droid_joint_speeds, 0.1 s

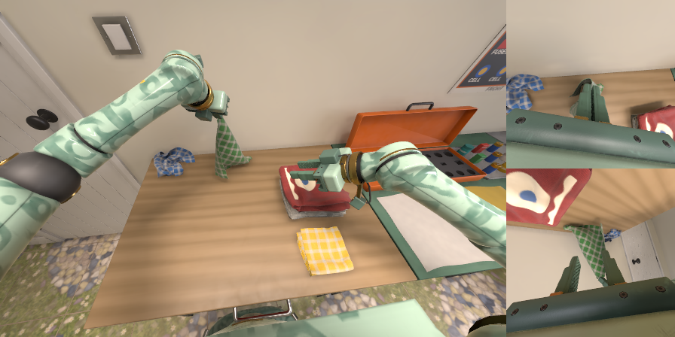R joints 21 59 -19 139 77 -66 -153, 441 -178 1001, 57 59 -58, -71 70 1, 36. L joints 84 17 -64 86 75 -95 -109, 648 32 1065, 63 -21 -75, -33 -95 0, 2. Torso joints 313. Base. Head -8 48. Camera 154 -11 1347, 66 -9 -74, -14 -99 0

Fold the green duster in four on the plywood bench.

[0.00, 0.00, 0.00, 0.00, 0.00, 0.00, 0.00, 0.67, 0.14, 0.11, 0.11, 0.24, 0.24, -0.17, 0.11, 1.00, 0.000, 0.000, 0.000, 0.00, 0.00, 0.00]
